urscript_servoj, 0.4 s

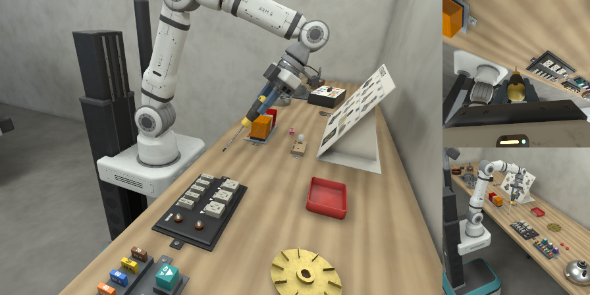R joints -7 12 99 -13 100 -31, 431 -6 188, -47 -29 -84, 61 -79 -7, 31. Torso joints 368. Base. Camera 609 -700 423, -34 82 -46, 91 40 3
servoj([-0.1208, 0.2066, 1.7281, -0.2346, 1.7377, -0.5369])
rq_move(183)
set_torso([0.368])
set_base([0.000, 0.000, 0.0000])

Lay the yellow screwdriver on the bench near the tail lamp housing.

servoj([-0.1197, 0.2909, 1.7732, -0.2397, 1.6315, -0.3691])
rq_move(255)
set_base([0.000, 0.000, 0.0001])
